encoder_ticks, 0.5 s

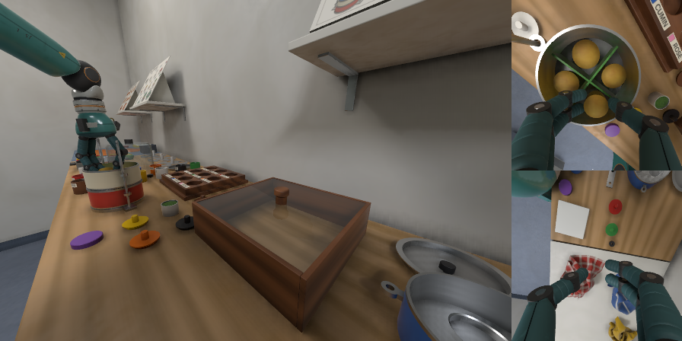R joints 93 97 -51 128 122 -103 45, 290 -296 283, 0 0 -100, 97 24 -1, 24, tips 0 -21 145, 12 20 146, -12 20 147. L joints 63 127 -91 87 -54 65 -79, 200 692 118, 5 -5 -100, 73 -68 7, 31, tips 0 24 145, 12 -22 146, -12 -25 146. Torso joints 484. Base. Head 46 14. Camera 173 67 230, 68 70 -25, 72 -70 0
3106,3151,1463,3507,3436,881,2560,24,0,-21,145,12,20,146,-12,20,147,2760,3488,1008,3033,1439,2782,1154,31,0,24,145,12,-22,146,-12,-25,146,484,0,0,2048,2570,2210

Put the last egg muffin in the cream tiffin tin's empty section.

3106,3150,1463,3507,3436,881,2561,24,0,-21,145,12,21,147,-12,20,147,2760,3488,1008,3034,1439,2781,1154,35,0,27,146,12,-25,146,-12,-27,147,484,0,0,2048,2569,2210
